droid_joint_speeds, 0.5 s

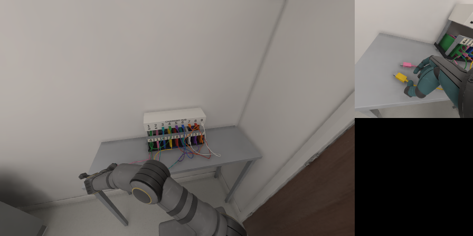R joints -50 51 11 77 -70 48 145, 458 444 888, 23 39 -89, 85 -52 -1, 13, tips 14 22 91, 14 57 91, 5 37 62. Torso joints 555. Base. Camera 25 142 1543, 79 -17 -59, -21 -98 0

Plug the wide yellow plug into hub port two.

[-0.06, 0.23, -0.01, -0.32, 0.05, 0.14, 0.03, 0.84, 0.000, 0.000, 0.000, 0.000, 0.000, 0.000, 0.000, 0.000, 0.000, 0.000, 0.000, 0.000, 0.000]
